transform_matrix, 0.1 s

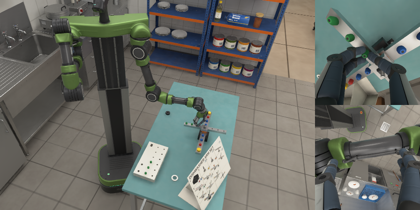R 252 -205 1658, 0 0 -100, 100 0 0, 126, tips 0 -75 146, 12 74 147, -12 74 147. L 264 650 980, 5 -15 -99, -18 97 -15, 2, tips 0 8 143, 12 -12 145, -12 -10 145. Base. Camera 1565 55 2451, -72 14 -68, 16 99 3
right matrix: 0.000 1.000 -0.001 0.252 1.000 0.000 0.001 -0.205 0.001 -0.001 -1.000 1.658; gripper: 0.126; thumb: 0.000 -0.075 0.146; index: 0.012 0.074 0.147; middle: -0.012 0.074 0.147
left matrix: -0.982 -0.183 0.054 0.264 -0.189 0.971 -0.146 0.650 -0.026 -0.153 -0.988 0.980; gripper: 0.002; thumb: 0.000 0.008 0.143; index: 0.012 -0.012 0.145; middle: -0.012 -0.010 0.145
base: 0.000 0.000 0.000

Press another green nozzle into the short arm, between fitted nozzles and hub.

right matrix: 0.000 1.000 -0.001 0.254 1.000 0.000 -0.001 -0.202 -0.001 -0.001 -1.000 1.658
left matrix: -0.982 -0.183 0.051 0.265 -0.189 0.970 -0.152 0.650 -0.022 -0.159 -0.987 0.980; gripper: 0.000; thumb: 0.000 -0.006 0.136; index: 0.012 0.001 0.140; middle: -0.012 0.002 0.140
